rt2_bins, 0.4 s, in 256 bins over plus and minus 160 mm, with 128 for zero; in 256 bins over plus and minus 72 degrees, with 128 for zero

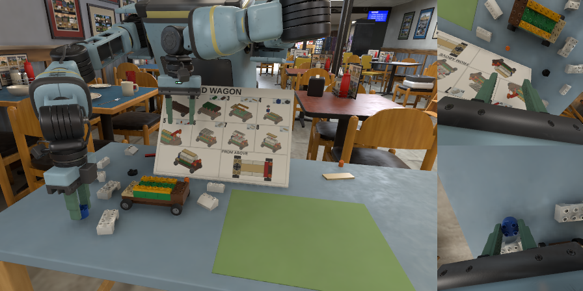R 610 -71 36, 0 0 -100, -97 -26 0, 30. L 339 54 191, 1 -1 -100, 34 -94 1, 49. Base. Camera 982 383 401, -88 -29 -37, -32 95 2

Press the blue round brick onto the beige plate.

0 72 154 166 128 128 124 210 128 128 128 128 128 128 142 128 128 128
